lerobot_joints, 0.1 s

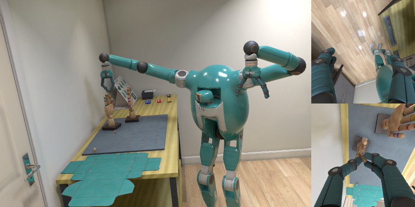R joints 75 106 -49 53 94 -111 -158, 310 -708 1155, -1 -1 -100, -62 79 0, 4, tips 0 -11 145, 12 10 147, -12 9 147. L joints 95 92 -50 107 -65 113 -45, 368 348 1178, 0 0 -100, 0 -100 0, 126, tips 0 75 145, 12 -74 147, -12 -74 147. Torso joints 475. Base. Camera 1791 761 1560, -79 -56 -26, -56 82 -11
{"right_j1.pos": 74.6, "right_j2.pos": 105.7, "right_j3.pos": -48.8, "right_j4.pos": 52.6, "right_j5.pos": 93.8, "right_j6.pos": -111.4, "right_j7.pos": -158.2, "right_grip.pos": 3, "right_thumb_x.pos": 0.0, "right_thumb_y.pos": -11.4, "right_thumb_z.pos": 145.3, "right_index_x.pos": 11.5, "right_index_y.pos": 9.5, "right_index_z.pos": 146.7, "right_middle_x.pos": -11.5, "right_middle_y.pos": 9.1, "right_middle_z.pos": 146.7, "left_j1.pos": 95.0, "left_j2.pos": 92.3, "left_j3.pos": -49.9, "left_j4.pos": 107.2, "left_j5.pos": -64.8, "left_j6.pos": 112.7, "left_j7.pos": -45.2, "left_grip.pos": 100, "left_thumb_x.pos": 0.0, "left_thumb_y.pos": 75.1, "left_thumb_z.pos": 145.4, "left_index_x.pos": 11.5, "left_index_y.pos": -74.1, "left_index_z.pos": 146.5, "left_middle_x.pos": -11.5, "left_middle_y.pos": -74.1, "left_middle_z.pos": 146.5, "t1.pos": 475.1, "forward.pos": 0.0, "left.pos": 0.0, "turn_left.pos": 0.0}

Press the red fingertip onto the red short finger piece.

{"right_j1.pos": 75.4, "right_j2.pos": 103.8, "right_j3.pos": -48.7, "right_j4.pos": 47.8, "right_j5.pos": 92.2, "right_j6.pos": -112.2, "right_j7.pos": -161.3, "right_grip.pos": 0, "right_thumb_x.pos": 0.0, "right_thumb_y.pos": -6.5, "right_thumb_z.pos": 143.0, "right_index_x.pos": 11.5, "right_index_y.pos": 5.2, "right_index_z.pos": 144.9, "right_middle_x.pos": -11.5, "right_middle_y.pos": 6.8, "right_middle_z.pos": 145.4, "left_j1.pos": 95.0, "left_j2.pos": 92.3, "left_j3.pos": -49.9, "left_j4.pos": 107.2, "left_j5.pos": -64.9, "left_j6.pos": 112.7, "left_j7.pos": -45.1, "left_grip.pos": 100, "left_thumb_x.pos": 0.0, "left_thumb_y.pos": 75.1, "left_thumb_z.pos": 145.4, "left_index_x.pos": 11.5, "left_index_y.pos": -74.1, "left_index_z.pos": 146.5, "left_middle_x.pos": -11.5, "left_middle_y.pos": -74.1, "left_middle_z.pos": 146.5, "t1.pos": 475.1, "forward.pos": 0.0, "left.pos": 0.0, "turn_left.pos": 0.0}
